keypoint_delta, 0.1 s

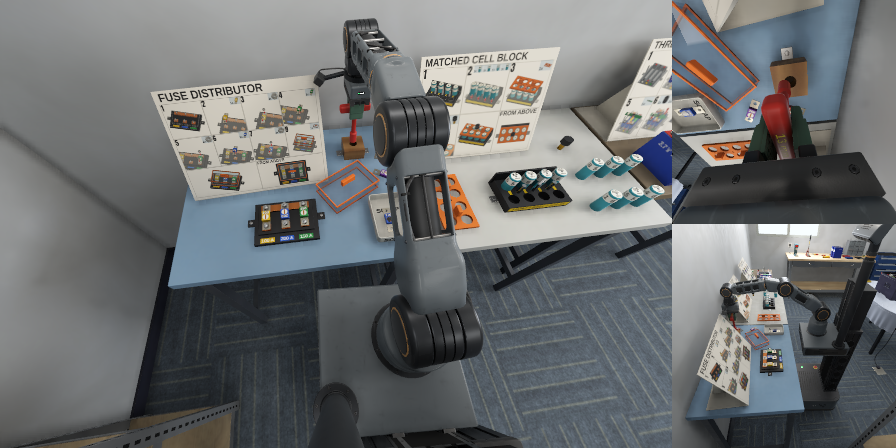R 56 478 655, 0 100 -1, -18 0 98, 20. Base. Head -4 60. Camera 649, 0 87 50, 100 0 0

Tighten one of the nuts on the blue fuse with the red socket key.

R487478458499500519500500479 B500500500 E501500
